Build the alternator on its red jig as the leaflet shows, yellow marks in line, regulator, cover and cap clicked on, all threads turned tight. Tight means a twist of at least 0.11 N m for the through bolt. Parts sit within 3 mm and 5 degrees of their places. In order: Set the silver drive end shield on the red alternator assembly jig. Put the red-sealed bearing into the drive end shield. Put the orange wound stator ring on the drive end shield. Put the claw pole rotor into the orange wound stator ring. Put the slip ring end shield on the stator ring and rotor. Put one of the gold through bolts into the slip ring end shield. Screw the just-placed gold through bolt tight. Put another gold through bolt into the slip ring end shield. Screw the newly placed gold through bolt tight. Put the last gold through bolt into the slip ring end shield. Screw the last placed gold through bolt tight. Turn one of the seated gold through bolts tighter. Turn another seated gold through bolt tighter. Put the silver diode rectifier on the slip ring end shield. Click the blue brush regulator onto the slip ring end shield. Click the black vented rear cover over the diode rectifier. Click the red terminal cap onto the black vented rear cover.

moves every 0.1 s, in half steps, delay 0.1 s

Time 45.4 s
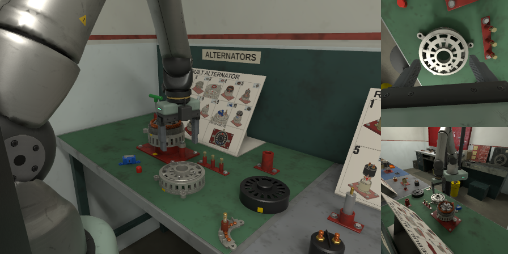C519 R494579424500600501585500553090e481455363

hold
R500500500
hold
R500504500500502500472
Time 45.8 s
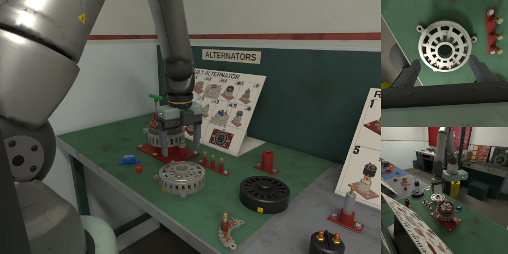C519 R495581421500600500585500553090e481455362

R500520500
R501540502
R501550502499498498500
R502550499
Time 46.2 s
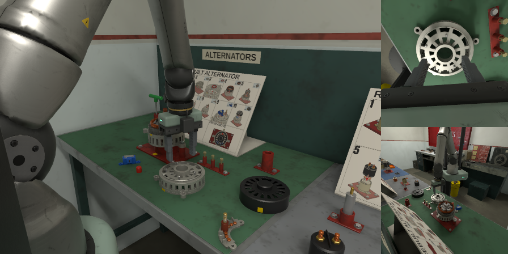C519 R495587421500600500585500552062e482457365

R500544500500500500500
R500534500
R500518500
hold
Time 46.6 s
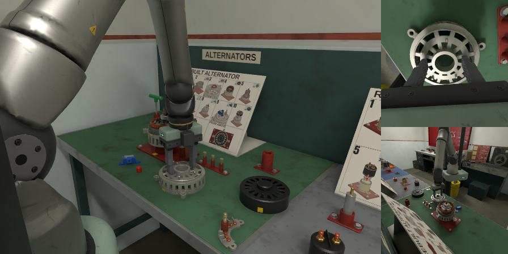C519 R495596421500600500585500553062e484463371

hold
R500500500500500500460
R500500500500500500460
R500500500500500500460
R500498500500500500490
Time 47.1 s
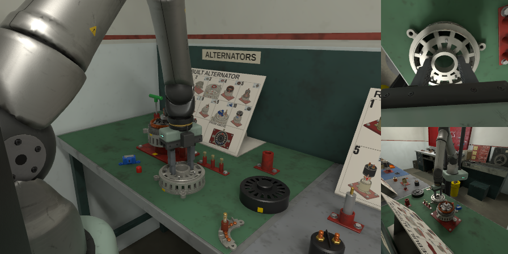C519 R495596421500600500585500553047e484463371

R500498500500500500490
R500500500500500500490
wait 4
R500474504
R497448510
R493430526
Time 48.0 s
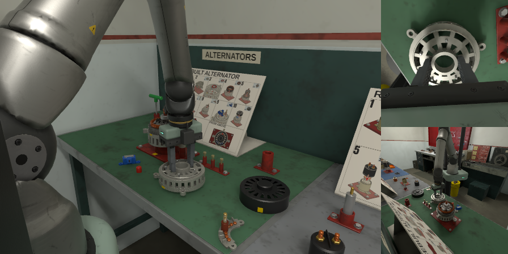C519 R495592422500600500585500553047e484462370

R487424544500498500500
R482416560
R479410568
R478408572
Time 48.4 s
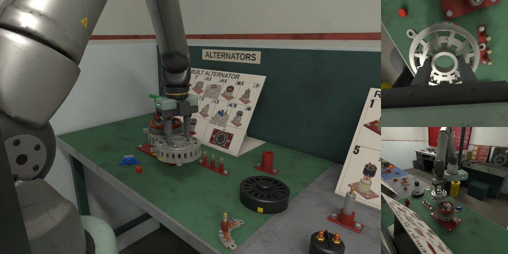C519 R492575433500600500584500554047e480457366

R477410575502498499500
R478416577
R477426579500498500500
R475446586
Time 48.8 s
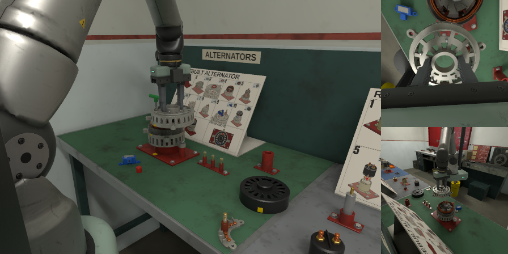C519 R487556450500600500584500554047e476457368

R474466589500498500500
R474484585
R477500575502498499500
R483524558
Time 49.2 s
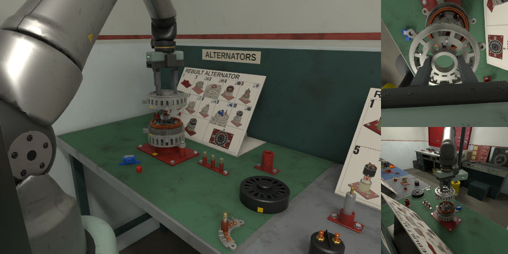C519 R481549468500600499583500556047e473466380

R490542540
R497548520
R498542505e511518511
R499522498e510508503
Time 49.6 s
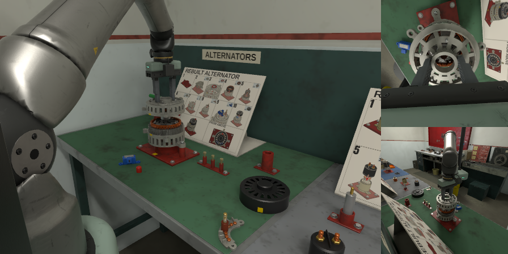C519 R479559476501600500583500556047e472476389

R502504499
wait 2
R500498500
R500502500
R500506500
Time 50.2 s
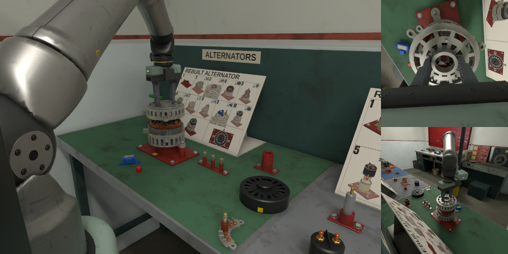C519 R479561476501600500583500556047e474477389

R499508498
R499508498498498501500
R500508500
R500508500
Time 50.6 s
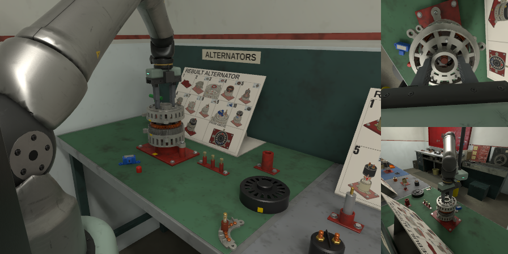C519 R479563476500600499582500557047e474478390

R500506500
R500506500
R500508500
R500508500
